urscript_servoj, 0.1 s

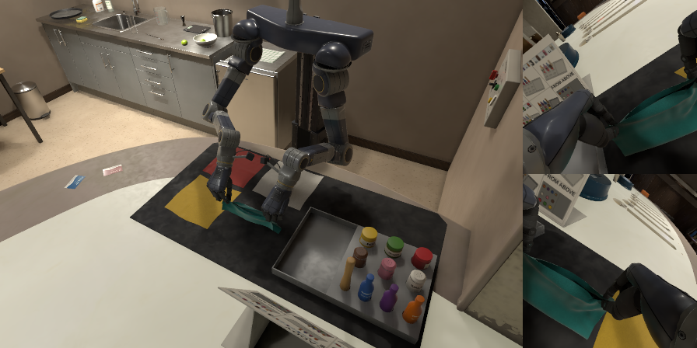R joints 2 44 -62 78 15 -69 50, 523 94 97, -2 12 -99, 97 25 1, 0, tips 15 34 124, 18 47 124, 6 45 63, -10 43 56, -22 42 51. L joints 73 16 -67 107 14 -74 14, 480 271 99, 5 -11 -99, -98 -22 -2, 0, tips 16 -32 124, 17 -46 124, 6 -45 63, -10 -43 56, -22 -42 51. Torso joints 791. Base. Camera 1011 797 989, -51 -53 -67, -69 72 -4
servoj([0.0294, 0.7648, -1.0838, 1.3648, 0.2647, -1.2007, 0.8748]) # right
rq_move(255) # right
set_thumb([0.015, 0.034, 0.124]) # right
set_index([0.018, 0.047, 0.124]) # right
set_middle([0.006, 0.045, 0.063]) # right
set_ring([-0.010, 0.043, 0.056]) # right
set_little([-0.022, 0.042, 0.051]) # right
servoj([1.2710, 0.2773, -1.1664, 1.8760, 0.2406, -1.2949, 0.2458]) # left
rq_move(255) # left
set_thumb([0.016, -0.032, 0.124]) # left
set_index([0.017, -0.046, 0.124]) # left
set_middle([0.006, -0.045, 0.063]) # left
set_ring([-0.010, -0.043, 0.056]) # left
set_little([-0.022, -0.042, 0.051]) # left
set_torso([0.791])
set_base([0.000, 0.000, 0.0000])

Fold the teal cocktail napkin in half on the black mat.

servoj([0.0208, 0.7900, -1.0661, 1.3792, 0.2835, -1.2346, 0.8676]) # right
set_thumb([0.017, 0.057, 0.116]) # right
set_index([0.021, 0.027, 0.114]) # right
servoj([1.2326, 0.3248, -1.1437, 1.8964, 0.2630, -1.3369, 0.2842]) # left
set_thumb([0.018, -0.055, 0.116]) # left
set_index([0.021, -0.026, 0.114]) # left
set_little([-0.021, -0.041, 0.052]) # left
set_base([0.000, 0.000, 0.0001])
